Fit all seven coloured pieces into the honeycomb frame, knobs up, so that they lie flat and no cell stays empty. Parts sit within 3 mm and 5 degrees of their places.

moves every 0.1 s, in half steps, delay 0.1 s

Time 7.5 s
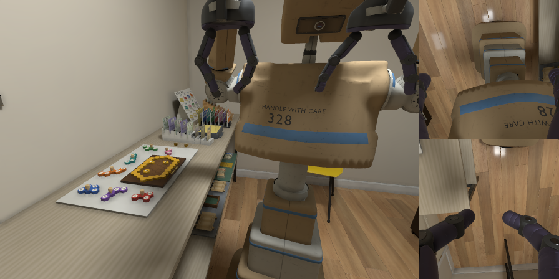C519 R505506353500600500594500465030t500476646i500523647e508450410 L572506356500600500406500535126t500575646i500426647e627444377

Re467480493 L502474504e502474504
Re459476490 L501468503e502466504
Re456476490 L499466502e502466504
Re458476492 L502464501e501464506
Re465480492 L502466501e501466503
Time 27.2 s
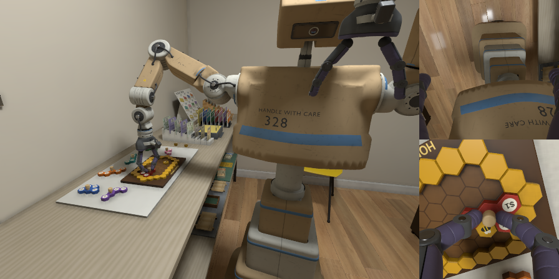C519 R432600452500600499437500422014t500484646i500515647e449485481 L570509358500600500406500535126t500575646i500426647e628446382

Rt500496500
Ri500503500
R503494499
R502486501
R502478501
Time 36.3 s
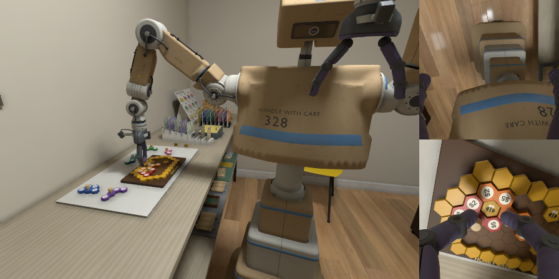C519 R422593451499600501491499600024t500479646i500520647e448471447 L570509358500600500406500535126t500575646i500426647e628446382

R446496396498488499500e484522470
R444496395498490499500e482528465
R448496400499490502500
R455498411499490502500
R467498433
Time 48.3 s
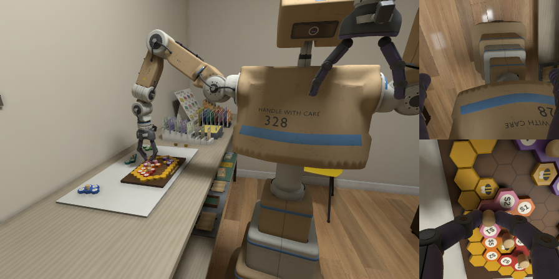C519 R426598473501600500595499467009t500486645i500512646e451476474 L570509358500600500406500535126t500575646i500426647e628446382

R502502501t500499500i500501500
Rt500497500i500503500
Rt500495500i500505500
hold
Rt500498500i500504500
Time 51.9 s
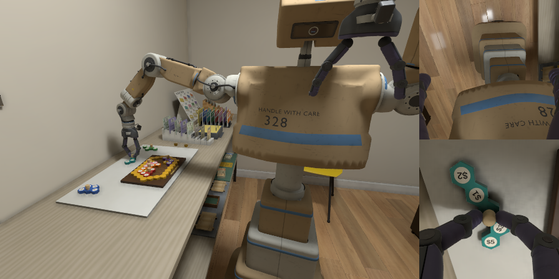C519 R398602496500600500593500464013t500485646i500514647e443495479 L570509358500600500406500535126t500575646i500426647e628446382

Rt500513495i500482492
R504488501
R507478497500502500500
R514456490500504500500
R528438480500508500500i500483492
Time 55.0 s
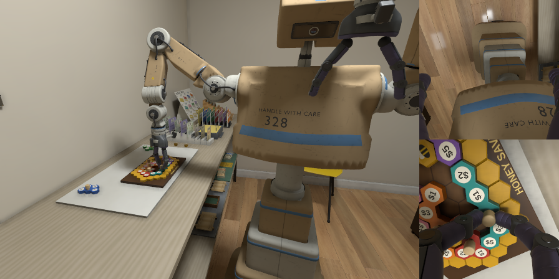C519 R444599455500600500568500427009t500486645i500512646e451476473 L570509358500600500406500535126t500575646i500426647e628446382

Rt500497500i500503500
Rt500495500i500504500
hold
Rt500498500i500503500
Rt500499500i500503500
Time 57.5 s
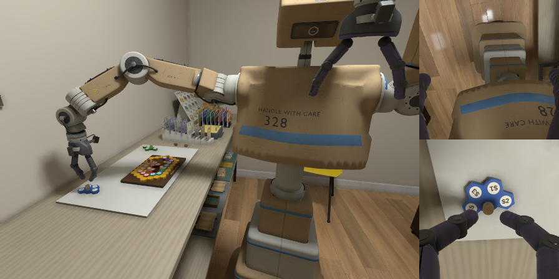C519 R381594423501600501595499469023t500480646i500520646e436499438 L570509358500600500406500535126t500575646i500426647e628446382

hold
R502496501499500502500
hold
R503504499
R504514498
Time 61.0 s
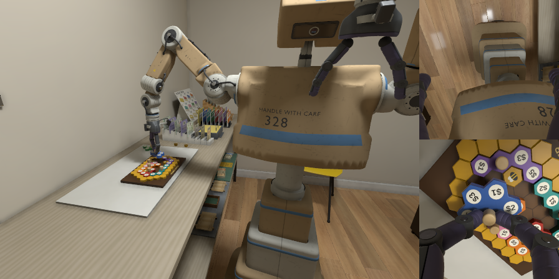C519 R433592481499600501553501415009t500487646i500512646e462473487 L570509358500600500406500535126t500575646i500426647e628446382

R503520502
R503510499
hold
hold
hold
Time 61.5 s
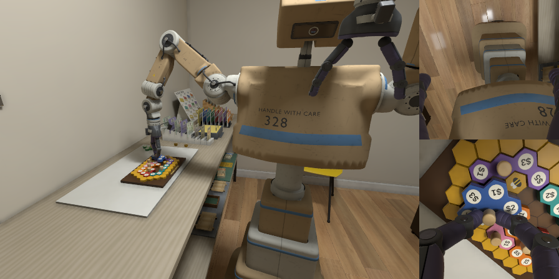C519 R433595481499600501553501415009t500487646i500512646e460475487 L570509358500600500406500535126t500575646i500426647e628446382

R502498501501500498500
R502502501
R502506501503500499500
R502510501
R502512501
R502512501t500509496i500486495
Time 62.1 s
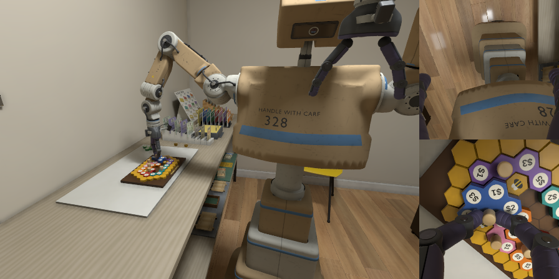C519 R433598481500600503553502415009t500487646i500512646e458478487 L570509358500600500406500535126t500575646i500426647e628446382

R502506501t500503499i500495499
R504502501t500499500i500501500
R504500501t500497500i500503500
Rt500495500i500505500
R502498501t500494500i500506500
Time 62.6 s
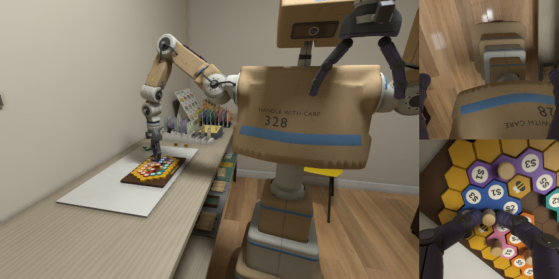C519 R433600481500600503553502415013t500485646i500514647e457479487 L570509358500600500406500535126t500575646i500426647e628446382

hold
R502494501t500498500
R502486501
R503478502
R501470506
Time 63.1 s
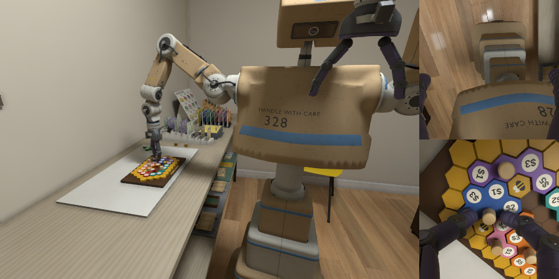C519 R433599481500600503553502415024t500479646i500520647e458478487 L570509358500600500406500535126t500575646i500426647e628446382

R497464512500502500500
R490474534498506499500
R481488559498508499500
R471496581497512501500
R463498600499516502500
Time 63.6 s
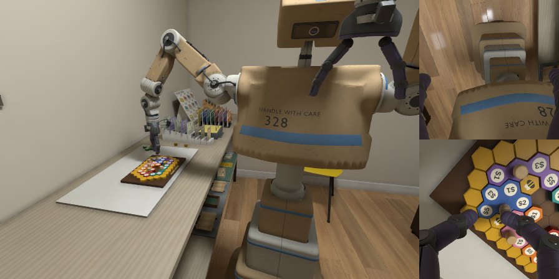C519 R430593488501600502550501414024t500479646i500520647e461475488 L570509358500600500406500535126t500575646i500426647e628446382

R461498608499516502500
R460498612500516500500
R460496612500516500500
R464496603501516503500
R469498587501512503500
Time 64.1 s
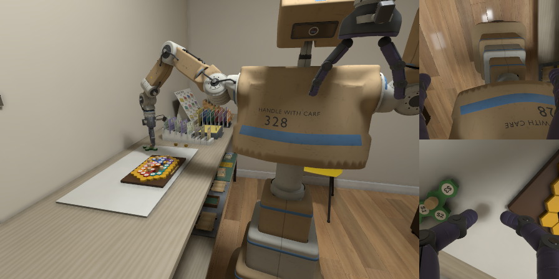C519 R419593517501600500537499407024t500479646i500520647e459485494 L570509358500600500406500535126t500575646i500426647e628446382

R477500568502510501500
R484504542
R492506519502504501500
R498502506
hold
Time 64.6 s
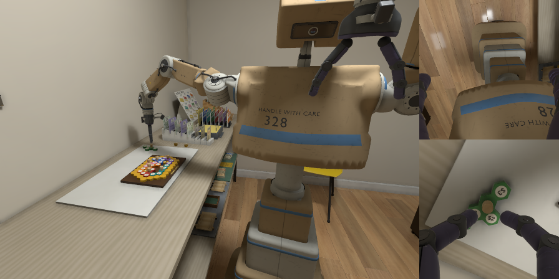C519 R413594533501600499529499404024t500479646i500520647e456497497 L570509359500600500406500535126t500575646i500426647e628446382

hold
R502508501502500501500
R500518500
R498526499
R500532500502500501500t500505500i500495500
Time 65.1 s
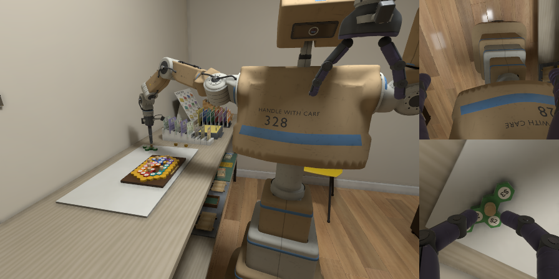C519 R412597533500600500529500404024t500479646i500520647e455499497 L570509358500600500406500535126t500575646i500426647e628446382

R503526499
R503514499t500505500i500495500
R503504499t500505500i500495500
Rt500505500i500495500
Rt500505500i500500499
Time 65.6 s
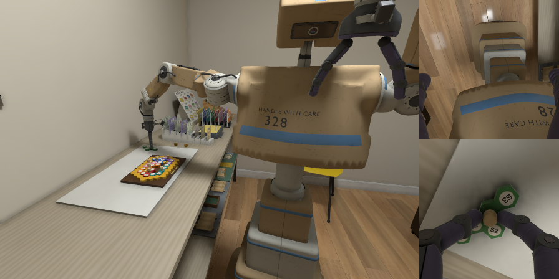C519 R412603533500600501529501404013t500485646i500515647e454504498 L570509358500600500406500535126t500575646i500426647e628446382

Rt500503499i500494498
Rt500507496i500487494
Rt500511494i500479491
hold
Rt500512495
hold
R504496498
hold
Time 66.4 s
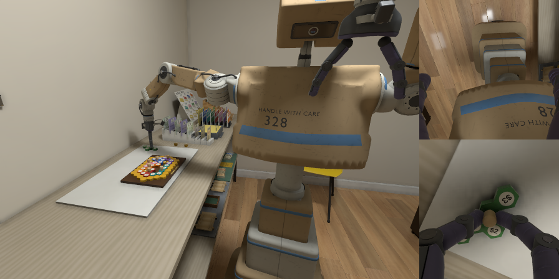C519 R412603533500600501529501404009t500487646i500513646e454504498 L570509359500600500406500535126t500575646i500426647e628446382

hold
hold
R503488499
R502476497499502502500
R508456484499510502500
R516442468500518500500
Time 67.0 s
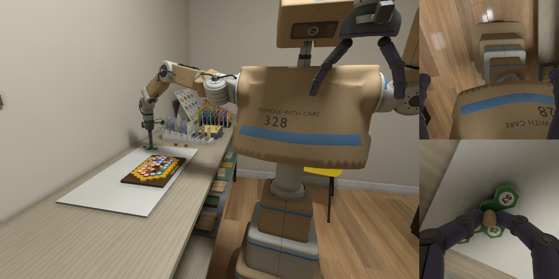C519 R412601532499600501528501404009t500487646i500513646e455501498 L570509359500600500406500535126t500575646i500426647e628446382

R525442440500530500500
R533454412498544499500
R540474395498552499500
R544492388498558499500
R546498382498562499500e523472501
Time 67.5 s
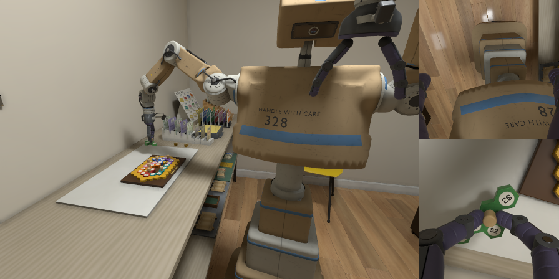C519 R420589511499600502491502400009t500487646i500513646e465481496 L570509358500600500406500535126t500575646i500426647e628446382

R546498382496560499500e516482498
R545498384496560499500e507492500
R546498382498562499500e498500499
R545498386498560499500e487506494
R542498391498556499500
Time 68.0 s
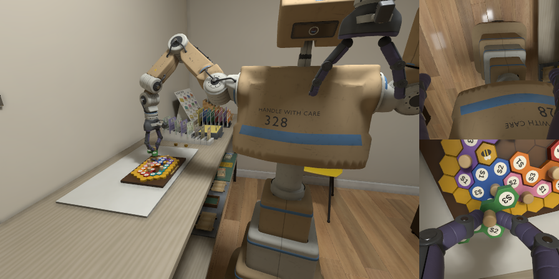C519 R431589482500600502443501418009t500487646i500513646e467478496 L570509358500600500406500535126t500575646i500426647e628446382

R536498409497548501500
R529500430497538501500
R520514458498524499500
R511528479498512499500
R504528493
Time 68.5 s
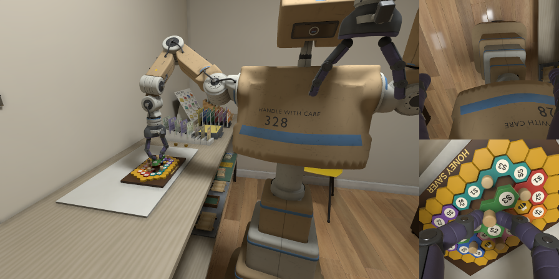C519 R439591461500600501415501447009t500487646i500513646e460481492 L570509358500600500406500535126t500575646i500426647e628446382

R503520499
hold
R503500499
hold
hold
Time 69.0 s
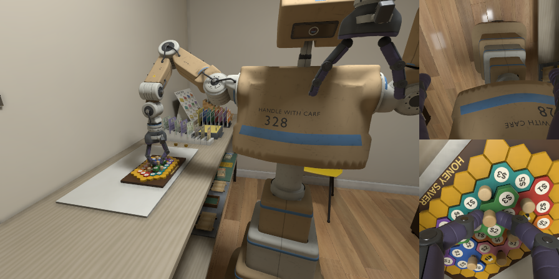C519 R440596459500600501415500448009t500487646i500513646e457484491 L570509358500600500406500535126t500575646i500426647e628446382

hold
hold
hold
R501496503
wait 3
R503500502
R503502502502502501500
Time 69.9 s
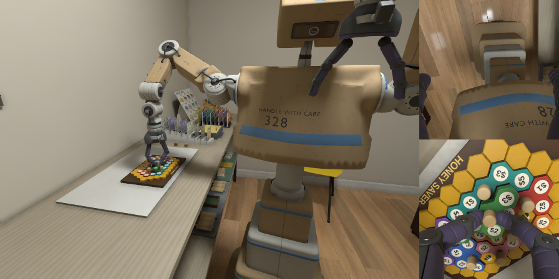C519 R439596460500600500415500448009t500487646i500513646e457484491 L570509358500600500406500535126t500575646i500426647e628446382

R502506501
R502508501
R502510501
R503510502t500509496i500486495
R503506502t500503499i500495499
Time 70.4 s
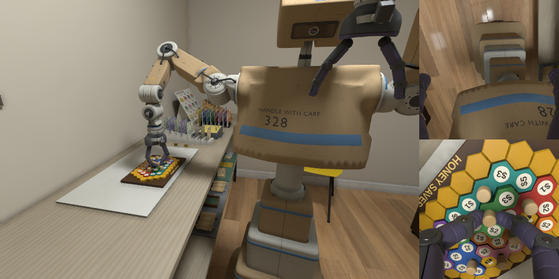C519 R439599460500600501414501449009t500487646i500513646e455486490 L570509358500600500406500535126t500575646i500426647e628446382

R502502501500500500500t500499500i500501500
Rt500497500i500503500
Rt500495500i500505500
Rt500494500i500506500
Ri500504500
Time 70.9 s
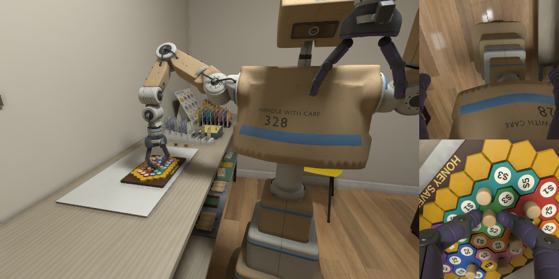C519 R439600460500600501414501449015t500484646i500516647e454487490 L570509358500600500406500535126t500575646i500426647e628446382

hold
R502492501
R502480501
R503456502
R504432501t500494500i500506500
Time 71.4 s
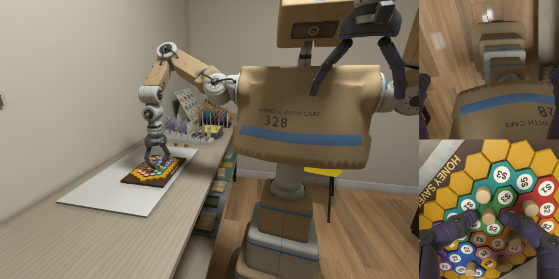C519 R439598460500600501414501449024t500479646i500520647e455486490 L570509358500600500406500535126t500575646i500426647e628446382

R504414501t500487500i500513500
R502408501
R502418501498500499500e546468513
R502436501e536490521
R502462501e519504519
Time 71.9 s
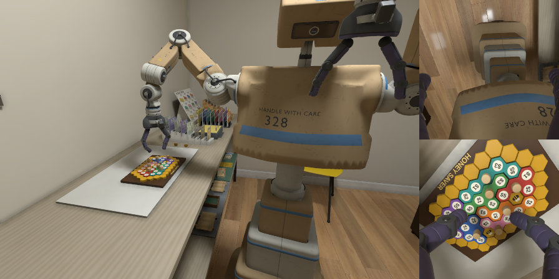C519 R440578460499600501414500449048t500467646i500532647e468473493 L570509358500600500406500535126t500575646i500426647e628446382

R502484501e505508510
R503492499e499506504
R503496499e496504502
Re497502501
hold
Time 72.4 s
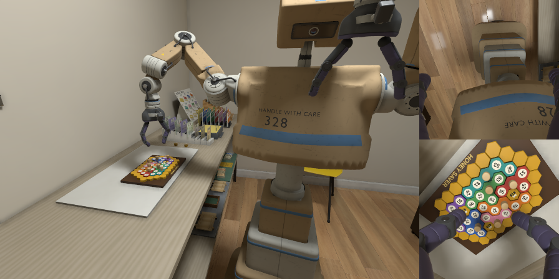C519 R439573460500600500414500448050t500466646i500533647e471475496 L570509358500600500406500535126t500575646i500426647e627446382

hold
hold
hold
hold
hold
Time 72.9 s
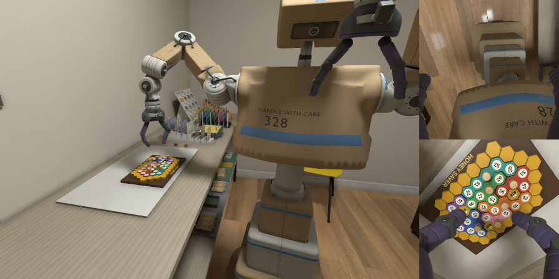C519 R439573460500600500414500449050t500466646i500533647e471475496 L570509358500600500406500535126t500575646i500426647e628446382

hold
hold
hold
hold
hold
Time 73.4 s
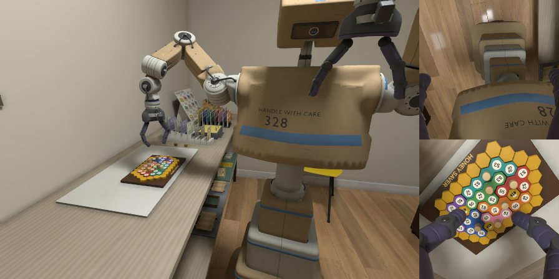C519 R439573460500600501414500448050t500466646i500533647e471475496 L570509358500600500406500535126t500575646i500426647e628446382

done
